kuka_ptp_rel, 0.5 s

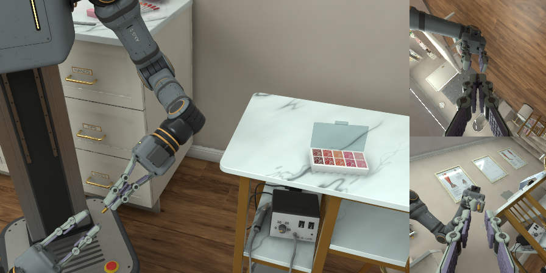R joints 26 -6 22 109 -107 97, 432 43 281, -5 86 51, 67 41 -62, 24. L joints -13 26 116 81 -70 -12, 425 106 317, 28 -84 -46, 45 54 -71, 2. Torso joints 601. Camera 1045 -8 881, -74 38 -56, 45 89 1

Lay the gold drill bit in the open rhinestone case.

R: PTP_REL {A1 0.20, A2 0.00, A3 -0.38, A4 -0.04, A5 -0.05, A6 -0.18}
L: PTP_REL {A1 1.52, A2 2.81, A3 0.30, A4 -1.49, A5 -1.32, A6 -2.08}
L: GRIP(0.0)
